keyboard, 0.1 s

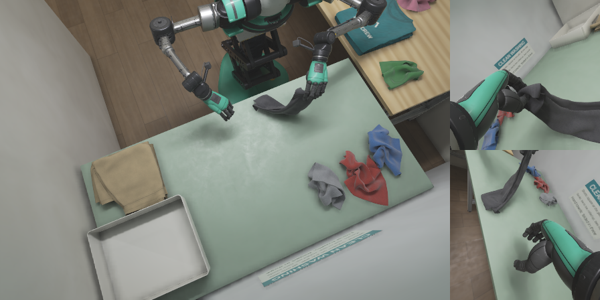R -39 1085 513, 0 100 1, 93 0 -37, 60, tips 15 9 124, 21 84 126, 4 84 125, -12 85 122, -27 87 109. L 316 1002 535, -9 90 -43, 16 44 88, 0, tips 16 -48 120, 21 -63 126, 4 -61 125, -12 -54 122, -27 -56 109. Base. Camera 1206, -2 96 29, 100 2 0

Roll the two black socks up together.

L> a5 r11 w5 k1 e2
